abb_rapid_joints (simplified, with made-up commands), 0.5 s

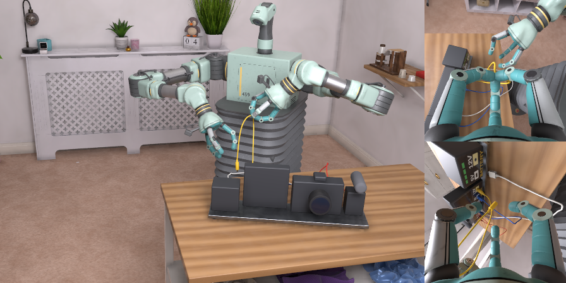R joints 84 34 -86 120 90 -62 -84, 467 25 148, 23 63 -74, -94 -6 -34, 55, tips 0 -35 146, 31 18 147, -31 18 146. L joints 91 57 -67 121 -96 76 -70, 454 124 289, 24 -67 -71, -49 -71 50, 0, tips 0 8 133, 6 -4 133, -7 -4 133. Torso joints 250. Base. Camera 2039 725 854, -84 -40 -36, -44 90 2
T_ROB_R: MoveAbsJ [83.6,34.4,-85.6,120.2,89.5,-62.2,-84.3], v10, fine, tool0;
T_ROB_R: g_MoveTo 55.5;
T_ROB_R: Set_thumb [0.0,-35.3,146.5];
T_ROB_R: Set_index [31.3,17.9,146.6];
T_ROB_R: Set_middle [-31.1,17.9,146.3];
T_ROB_L: MoveAbsJ [90.6,57.0,-67.2,121.4,-96.1,76.1,-69.8], v10, fine, tool0;
T_ROB_L: g_MoveTo 0.0;
T_ROB_L: Set_thumb [0.0,7.9,133.3];
T_ROB_L: Set_index [6.4,-4.0,133.3];
T_ROB_L: Set_middle [-6.8,-3.9,133.0];
Set_torso [250.0];
Set_base [0.0,0.0,0.0];

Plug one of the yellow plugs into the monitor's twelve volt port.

T_ROB_R: g_MoveTo 55.9;
T_ROB_R: Set_thumb [0.0,-36.1,146.5];
T_ROB_R: Set_index [31.1,17.7,146.5];
T_ROB_R: Set_middle [-31.2,17.9,146.3];
T_ROB_L: g_MoveTo 0.9;
T_ROB_L: Set_thumb [0.0,-4.3,124.0];
T_ROB_L: Set_index [-9.7,6.0,119.1];
T_ROB_L: Set_middle [9.2,5.0,119.0];
